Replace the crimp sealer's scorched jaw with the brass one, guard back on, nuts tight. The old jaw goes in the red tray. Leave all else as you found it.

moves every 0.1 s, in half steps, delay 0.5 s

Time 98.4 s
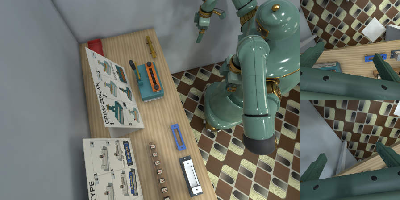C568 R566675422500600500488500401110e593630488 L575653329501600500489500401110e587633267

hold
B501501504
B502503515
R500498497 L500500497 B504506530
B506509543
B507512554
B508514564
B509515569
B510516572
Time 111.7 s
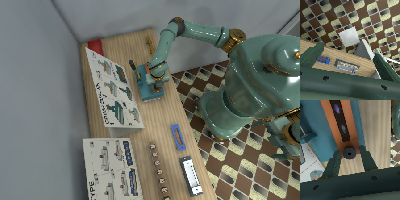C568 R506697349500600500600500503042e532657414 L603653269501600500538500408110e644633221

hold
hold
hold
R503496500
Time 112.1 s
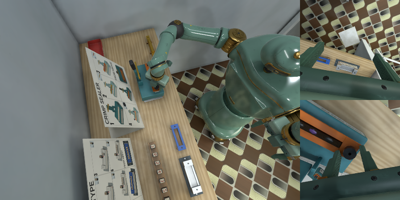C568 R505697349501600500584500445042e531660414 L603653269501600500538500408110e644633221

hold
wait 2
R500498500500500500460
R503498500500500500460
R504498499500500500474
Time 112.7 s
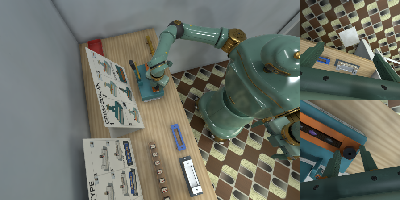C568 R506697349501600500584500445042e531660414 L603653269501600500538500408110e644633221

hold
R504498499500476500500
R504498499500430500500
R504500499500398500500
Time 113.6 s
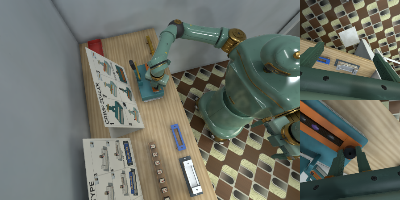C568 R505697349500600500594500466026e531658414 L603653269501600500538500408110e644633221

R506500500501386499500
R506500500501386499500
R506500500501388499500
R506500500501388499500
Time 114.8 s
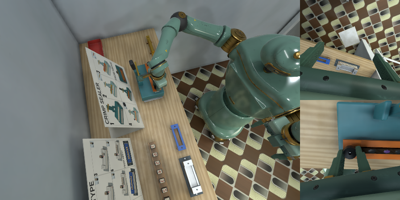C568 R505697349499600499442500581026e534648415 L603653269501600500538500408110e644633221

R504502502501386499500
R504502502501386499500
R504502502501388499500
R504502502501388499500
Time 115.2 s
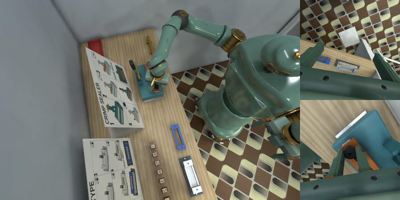C568 R505697349499600499400499500026e535645415 L603653269501600500538500408110e644633221

R504502502503388500500
R504502502503386500500
R504502502501412499500
R504502502501458499500
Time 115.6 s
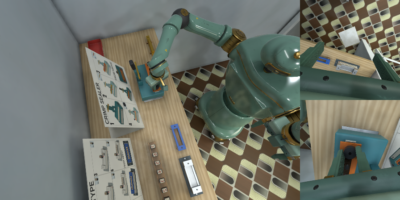C568 R505697349500600499426499432026e535643415 L603653269501600500538500408110e644633221

R504502502501488499500
hold
hold
R504502502501500499516
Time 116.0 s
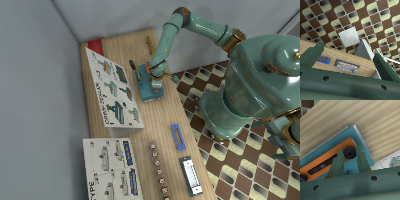C568 R505697349500600499510499400026e536641414 L603653269501600500538500408110e644633221

hold
R503500500
hold
R501498501500526500500
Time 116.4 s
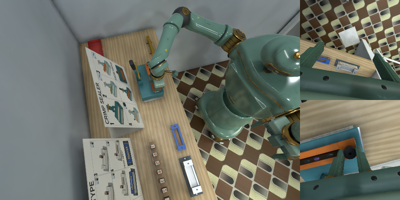C568 R505697349500600499520499402026e536641414 L603653269501600500538500408110e644633221

R501498501500570500500
R500500500501600501500
R500500500501610501500
R501498499499612501500
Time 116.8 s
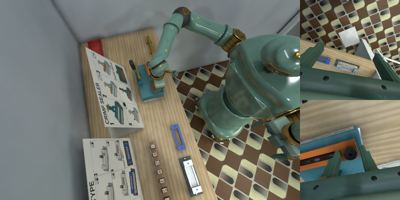C568 R506697349500600500520500402042e536641414 L603653269501600500538500408110e644633221

R501498501499610501500
R501498501500610500500
R500500500500612500500
R501498499500612503500
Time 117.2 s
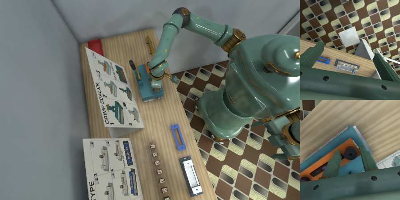C568 R506697349500600500476500403042e535642414 L603653269501600500538500408110e644633221

R501498501501610501500
R501498501500612500500
R500500500499610501500
R503500500499610501500
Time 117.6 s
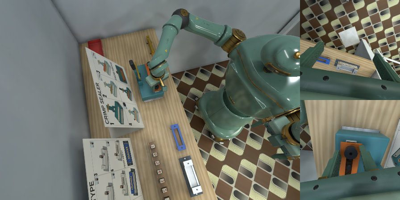C568 R506697349500600500411500454042e535644415 L603653269501600500538500408110e644633221

R501498501501610501500
R500498500500612500500
R501500499500612500500
R501500501500610500500
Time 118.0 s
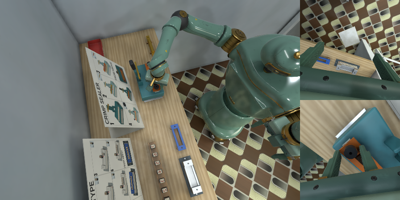C568 R506697349500600500411500546042e534647415 L603653269501600500538500408110e644633221

R501498501501610501500
R501498501501612501500
R501498499499612501500
R503500500500610500500
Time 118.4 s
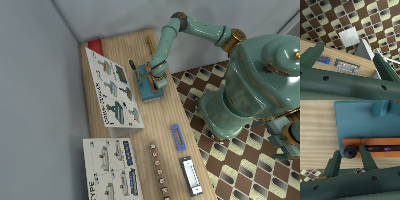C568 R506697349500600500476500597042e533650415 L603653269501600500538500408110e644633221

R501498501500610500500
R500498500500612500500
R500498500500612500500
R501500499500610500500
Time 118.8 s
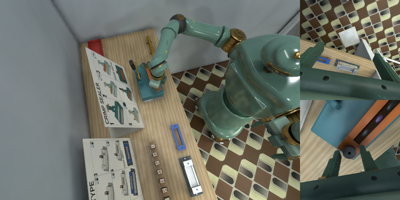C568 R506697349500600500556500583042e532653415 L603653269501600500538500408110e644633221

R503500500501610501500
R501500501501584501500
R501498501500542500500
hold
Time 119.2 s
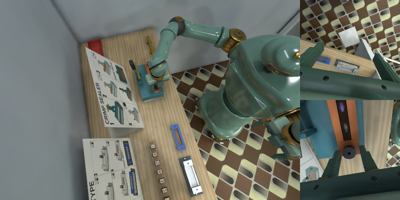C568 R506697349500600500599500513042e532656414 L603653269501600500538500408110e644633221

hold
hold
R500500500500500500460
R500500500500500500460
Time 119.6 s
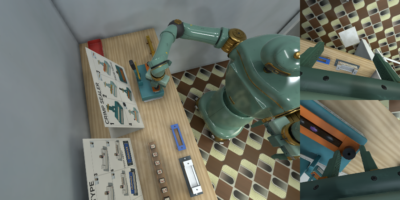C568 R506697349500600500584500446042e531659414 L603653269501600500538500408110e644633221

R503498500500500500463
hold
R504498499500474500500
R504498499500428500500
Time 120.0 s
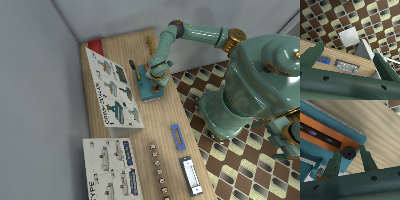C568 R506697349500600500583500445037e531659414 L603653269501600500538500408110e644633221

R504498499499398499500
R503498500499388499500
R503498500501386499500
R504498499501386499500
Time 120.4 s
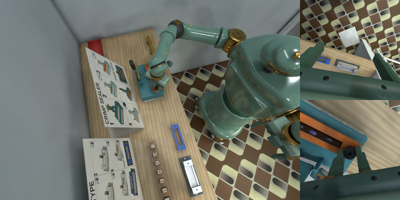C568 R505697349500600500585500447026e531659414 L603654269501600500538500408110e644633221

R504498499501388499500
R504498499501388499500
R503500500501388499500
R503500500501388499500
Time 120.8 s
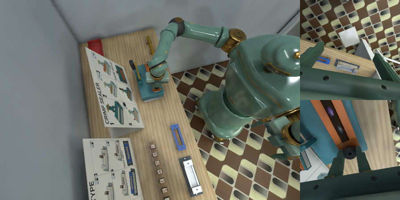C568 R505697349500600500596500529026e532655415 L603653269501600500538500408110e644633221

R503500500501388499500
R503500500501388499500
R503500500501388499500
R503500500501390499500
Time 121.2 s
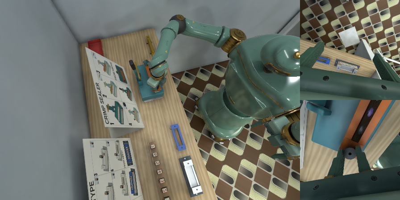C568 R505697349499600500542501591026e533651415 L603653269501600500538500408110e644633221

R503500500501388499500
R503500500503388500500
R503500500503388500500
R503500500503388500500
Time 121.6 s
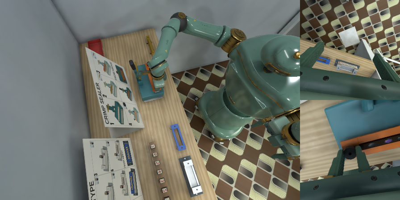C568 R505697349499600499470501595026e533649415 L603653269501600500538500408110e644633221

R503500500501388499500
R503500500501390499500
R503500500501390499500
R503500500501388499500
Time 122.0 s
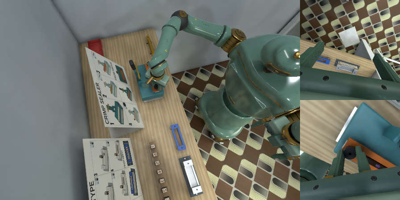C568 R505697349500600499409500541026e534646415 L603653269501600500538500408110e644633221

R501500501501388499500
R501500501500388500500
R501500501500388500500
R501500501501388499500
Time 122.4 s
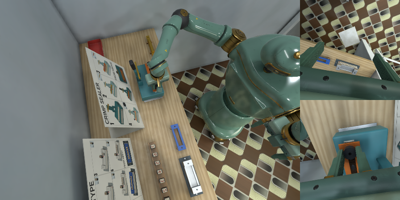C568 R505697349500600499414500449026e535643414 L603653269501600500538500408110e644633221

R501500501501414499500
R501502501500460500500
hold
hold
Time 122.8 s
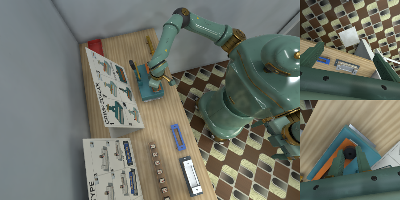C568 R505697349500600499481499402026e536642414 L603653269501600500538500408110e644633221

R501502501501500499516
hold
hold
hold
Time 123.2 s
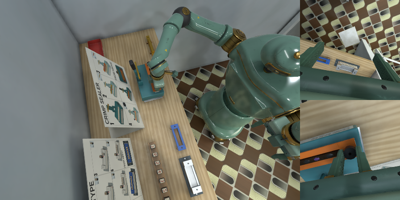C568 R505697349500600499520499402026e536641414 L603653269501600500538500408110e644633221

R501496501499508501500
R501498499500548503500
R500498500501590501500
R503498500500608500500
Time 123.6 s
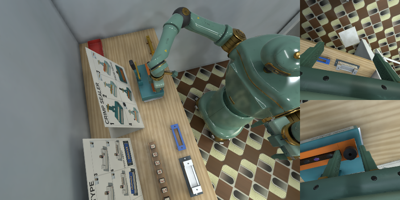C568 R505697349501600500521500402042e536641414 L603653269501600500538500408110e644633221

R501498501499610501500
R501498501500610500500
R501500499500612500500
R501500499499612501500
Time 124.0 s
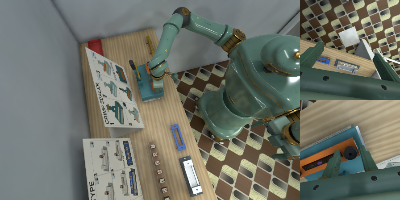C568 R505697349500600500486500401042e535641414 L603653269501600500538500408110e644633221

R501498501499612501500
R501498501500610500500
R500500500501612501500
R500500500501610501500
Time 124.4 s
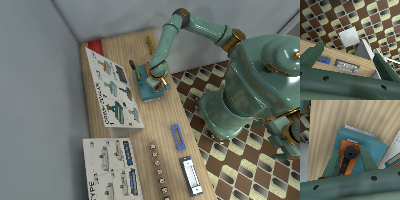C568 R505697349500600500416500445042e535643414 L603653269501600500538500408110e644633221

R501498501500610500500
R501498501499612501500
R500498500500612503500
R501498499500610500500
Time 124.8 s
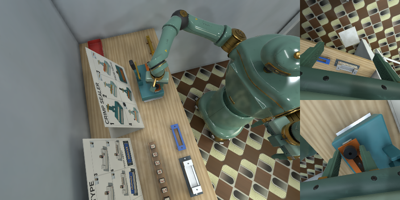C568 R505697349500600500403500526042e534646415 L603653269501600500538500408110e644633221

R503500500500612500500
R501500501501612501500
R501498501500610500500
R500498500500610500500
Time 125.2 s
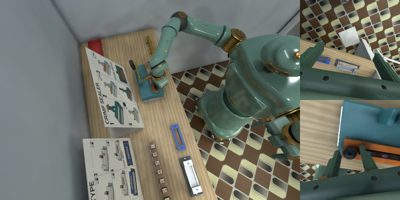C568 R505697349500600500455500590042e534648415 L603653269501600500538500408110e644633221

R500498500500612500500
R503500500500612500500
R501500501501610501500
R500500500501610501500
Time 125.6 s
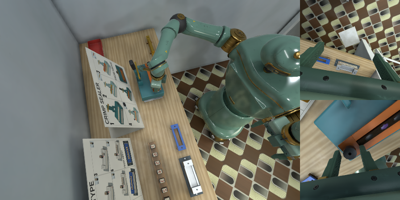C568 R505697349500600500527500596042e533650415 L603653269501600500538500408110e644633221

R501498499499612501500
R501498501499612501500
R501498501500604500500
R501498499500564500500
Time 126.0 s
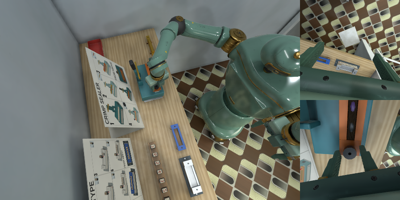C568 R505697349500600500594500534042e532655414 L603653269501600500538500408110e644633221

R501500499500522500500
hold
R501498501
R501498501500498500460
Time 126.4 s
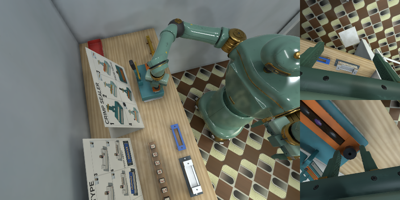C568 R505697349500600500588500453042e531659414 L603653269501600500538500408110e644633221

R501498501500498500460
R501498501500500500460
hold
R503498500500492500500
R503498500500452500500
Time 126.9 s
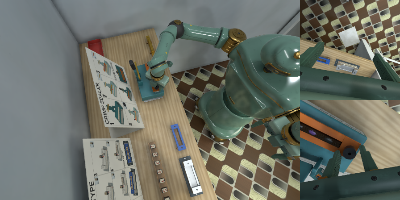C568 R505697349500600500583500445042e531659414 L603653269501600500538500408110e644633221

R503498500500410500500
R503498500500392500500
R501498501501390499500
R501498501501388499500
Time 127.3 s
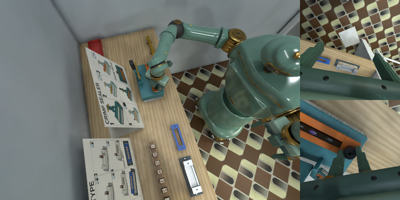C568 R505697349500600500584500445026e531659414 L603653269501600500538500408110e644633221

R501498501500388500500
R501496501501388499500
R501496501501390499500
R503496500500390500500
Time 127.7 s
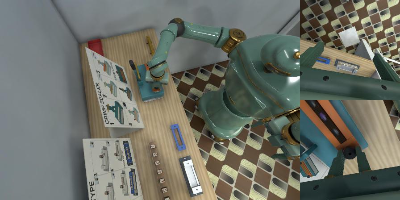C568 R505697349500600500600500508026e532655414 L603653269501600500538500408110e644633221

R503496500500390500500
R501496501501388499500
R501496501501388499500
R501496501501388499500
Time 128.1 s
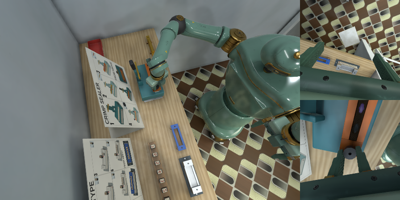C568 R505697349500600500568500574026e533652415 L603653269501600500538500408110e644633221

R501494501501388499500
R501494501501388499500
R503494500501390499500
R503494500500390500500
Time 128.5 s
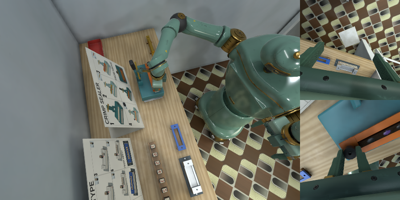C568 R505697349500600500480500598026e534648415 L603653269501600500538500408110e644633221

R503494500500388500500
R503494500501388499500
R503494500501390499500
R503492500500388500500
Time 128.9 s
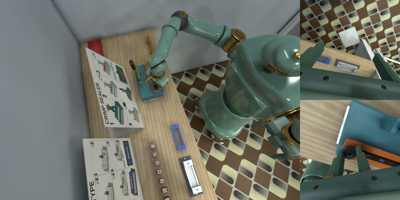C568 R505697349500600500419500559026e534646415 L603654269501600500538500408110e644633221

R503492500500388500500
R503492500501390499500
R503492500501390499500
R503492500501388499500
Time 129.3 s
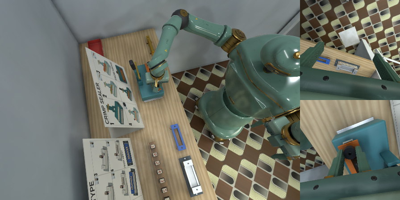C568 R505697349500600500405500468026e535643414 L603653269501600500538500408110e644633221

R503492500501396499500
R503492500501436499500
R503492500501478499500
hold
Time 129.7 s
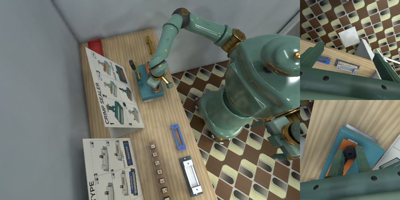C568 R505697349500600500461500408026e536642414 L603653269501600500538500408110e644633221

R501492501500500500500
hold
hold
R503492500500500500516
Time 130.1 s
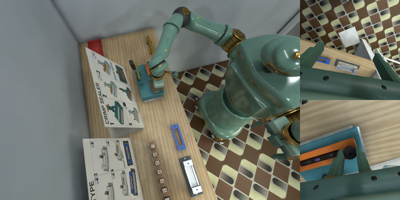C568 R505697349500600500520500402026e536641414 L603653269501600500538500408110e644633221

hold
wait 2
R500500503501508499500
R501500501500548500500
R501500501500590500500
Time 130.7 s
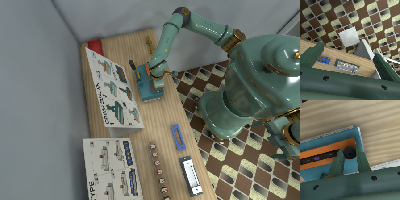C568 R505696348500600499520500402042e536640414 L603653269501600500538500408110e644633221

R501500501500608500500
R503500500501612501500
R503498500501612501500
R500498500499612501500
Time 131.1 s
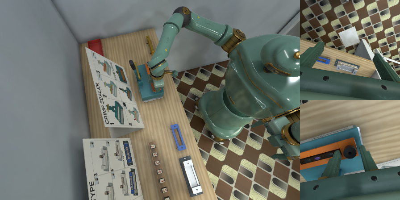C568 R505696349500600500518500402042e536640414 L603654269501600500538500408110e644633221

R500500500499614501500
R501500501500612500500
R503498500501612501500
R501498501501612501500
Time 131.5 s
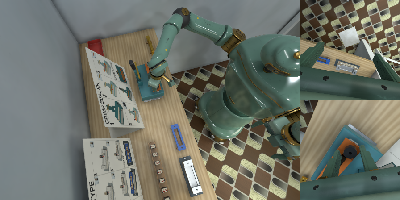C568 R506696349500600501437501422042e535642414 L603653269501600500538500408110e644633221

R501500499499612501500
R500500500499614501500
R501500501501614501500
R501500501501612501500
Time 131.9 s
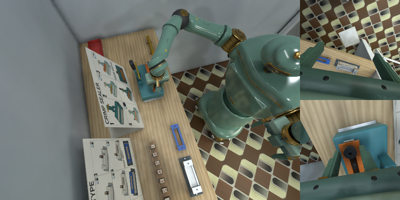C568 R505696349500600500400500497042e535644414 L603654269501600500538500408110e644633221

R501498499499612501500
R501498501499612501500
R501500501500614500500
R501500499500612500500
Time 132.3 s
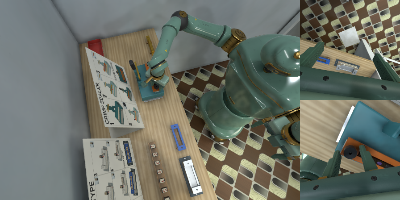C568 R505696349500600500432500574042e534647415 L603653269501600500538500408110e644633221

R501500499500612500500
R501498501500612500500
R501498501500612500500
R501500501501606501500
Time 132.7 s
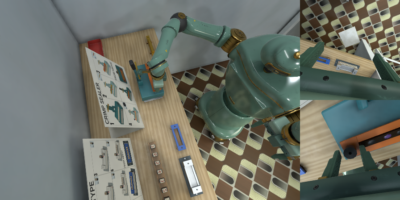C568 R505696349500600500511500599042e533650415 L603653269501600500538500408110e644633221

R500500500501566501500
hold
hold
hold
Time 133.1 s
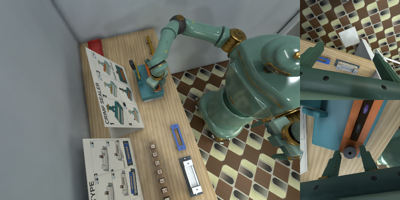C568 R505696349500600500582500557042e532654415 L603653269501600500538500408110e644633221

R503500500500500500460
R503498500500500500460
R501498501500500500470
hold
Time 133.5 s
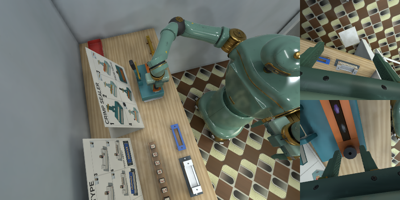C568 R505696349500600500598500520042e532655414 L603653269501600500538500408110e644633221

R501498501499474499500
R501498501499430499500
R501498501500402500500
R501496501500394500500
